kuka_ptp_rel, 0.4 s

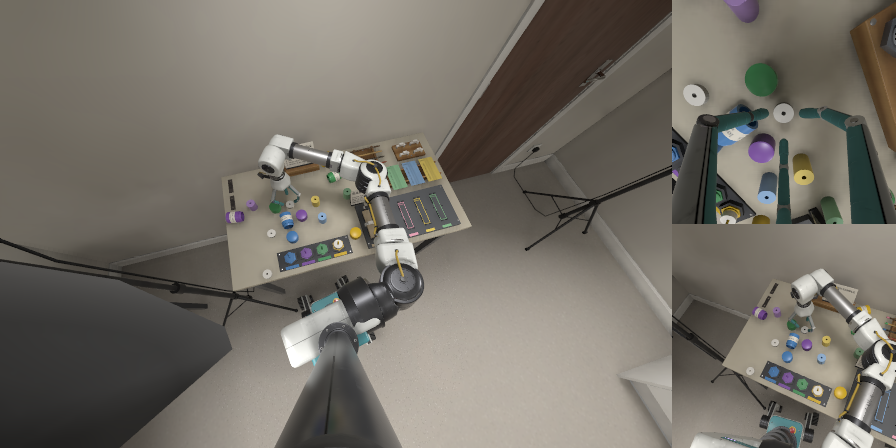R joints 80 23 -79 74 -102 94 -60, 593 -30 63, -1 0 -100, 35 -94 -1, 54, tips 0 -33 200, 29 17 200, -29 16 200. Torso joints 377. Camera 50 -29 1016, 32 -15 -93, -42 -91 0

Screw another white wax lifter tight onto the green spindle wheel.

PTP_REL {A1 -0.09, A2 0.03, A3 -0.03, A4 0.06, A5 -0.05, A6 -0.08, A7 0.03}
GRIP(53.4)
